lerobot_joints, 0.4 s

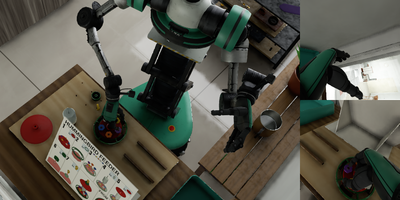R joints 33 42 -58 107 33 -54 64, 454 -59 102, -10 37 -92, 100 4 -9, 21, tips 15 22 124, 15 72 125, 7 43 74, -10 40 66, -21 39 59. L joints 51 23 12 120 24 -88 110, 529 322 674, 83 -55 10, -55 -78 31, 96, tips 15 12 123, 21 -106 124, 4 -106 125, -13 -107 122, -28 -104 102. Torso joints 376. Base. Camera 1011 224 1628, -43 -13 -89, -47 88 10
{"right_j1.pos": 33.1, "right_j2.pos": 41.9, "right_j3.pos": -58.2, "right_j4.pos": 106.6, "right_j5.pos": 32.5, "right_j6.pos": -54.3, "right_j7.pos": 64.3, "right_grip.pos": 22, "right_thumb_x.pos": 14.6, "right_thumb_y.pos": 21.8, "right_thumb_z.pos": 124.4, "right_index_x.pos": 15.0, "right_index_y.pos": 72.3, "right_index_z.pos": 125.4, "right_middle_x.pos": 6.6, "right_middle_y.pos": 43.3, "right_middle_z.pos": 73.7, "right_ring_x.pos": -9.5, "right_ring_y.pos": 40.4, "right_ring_z.pos": 66.2, "right_little_x.pos": -21.3, "right_little_y.pos": 39.2, "right_little_z.pos": 59.3, "left_j1.pos": 50.8, "left_j2.pos": 23.0, "left_j3.pos": 12.0, "left_j4.pos": 120.5, "left_j5.pos": 24.0, "left_j6.pos": -87.9, "left_j7.pos": 110.1, "left_grip.pos": 100, "left_thumb_x.pos": 15.0, "left_thumb_y.pos": 12.0, "left_thumb_z.pos": 123.1, "left_index_x.pos": 21.1, "left_index_y.pos": -105.6, "left_index_z.pos": 124.2, "left_middle_x.pos": 4.0, "left_middle_y.pos": -106.2, "left_middle_z.pos": 125.3, "left_ring_x.pos": -12.6, "left_ring_y.pos": -106.9, "left_ring_z.pos": 121.5, "left_little_x.pos": -28.1, "left_little_y.pos": -104.4, "left_little_z.pos": 102.2, "t1.pos": 376.0, "forward.pos": 0.0, "left.pos": 0.0, "turn_left.pos": 0.0}

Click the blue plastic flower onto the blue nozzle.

{"right_j1.pos": 31.8, "right_j2.pos": 40.2, "right_j3.pos": -59.1, "right_j4.pos": 103.2, "right_j5.pos": 30.8, "right_j6.pos": -52.0, "right_j7.pos": 63.9, "right_grip.pos": 22, "right_thumb_x.pos": 14.7, "right_thumb_y.pos": 21.7, "right_thumb_z.pos": 124.4, "right_index_x.pos": 15.0, "right_index_y.pos": 72.1, "right_index_z.pos": 125.3, "right_middle_x.pos": 6.6, "right_middle_y.pos": 43.4, "right_middle_z.pos": 73.6, "right_ring_x.pos": -9.5, "right_ring_y.pos": 40.4, "right_ring_z.pos": 66.3, "right_little_x.pos": -21.3, "right_little_y.pos": 39.2, "right_little_z.pos": 59.5, "left_j1.pos": 50.8, "left_j2.pos": 23.0, "left_j3.pos": 12.0, "left_j4.pos": 120.5, "left_j5.pos": 24.0, "left_j6.pos": -87.9, "left_j7.pos": 110.1, "left_grip.pos": 100, "left_thumb_x.pos": 15.0, "left_thumb_y.pos": 12.0, "left_thumb_z.pos": 123.1, "left_index_x.pos": 21.1, "left_index_y.pos": -105.6, "left_index_z.pos": 124.2, "left_middle_x.pos": 4.0, "left_middle_y.pos": -106.2, "left_middle_z.pos": 125.3, "left_ring_x.pos": -12.6, "left_ring_y.pos": -106.9, "left_ring_z.pos": 121.5, "left_little_x.pos": -28.1, "left_little_y.pos": -104.4, "left_little_z.pos": 102.2, "t1.pos": 376.0, "forward.pos": 0.0, "left.pos": 0.0, "turn_left.pos": 0.0}
